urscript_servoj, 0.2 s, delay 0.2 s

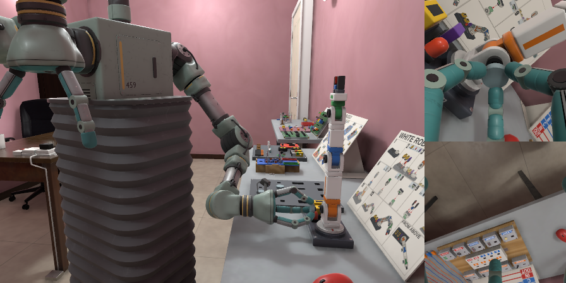R joints 101 80 -85 130 -123 126 126, 329 -382 349, 0 0 -100, 49 87 0, 142, tips 0 -82 147, 71 41 147, -71 41 147. L joints 37 15 -93 77 -4 -123 -24, 557 150 86, 91 42 0, 0 0 100, 24, tips 0 20 145, 17 -9 144, -17 -9 144. Torso joints 423. Base. Camera 763 -602 413, -56 81 -18, 82 57 -2
servoj([1.7577, 1.3958, -1.4767, 2.2611, -2.1424, 2.1997, 2.1940]) # right
rq_move(0) # right
set_thumb([0.000, -0.082, 0.147]) # right
set_index([0.071, 0.041, 0.147]) # right
set_middle([-0.071, 0.041, 0.147]) # right
servoj([0.6447, 0.2634, -1.6160, 1.3467, -0.0676, -2.1401, -0.4114]) # left
rq_move(213) # left
set_thumb([0.000, 0.020, 0.145]) # left
set_index([0.017, -0.009, 0.144]) # left
set_middle([-0.017, -0.009, 0.144]) # left
set_torso([0.423])
set_base([0.000, 0.000, 0.0000])

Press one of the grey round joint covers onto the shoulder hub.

servoj([1.7575, 1.3964, -1.4769, 2.2601, -2.1421, 2.1989, 2.1926]) # right
servoj([0.6485, 0.2623, -1.6187, 1.3402, -0.0653, -2.1309, -0.4151]) # left
rq_move(239) # left
set_thumb([0.000, 0.003, 0.136]) # left
set_index([-0.005, 0.003, 0.131]) # left
set_middle([0.005, 0.003, 0.131]) # left
set_base([0.000, 0.000, 0.0001])
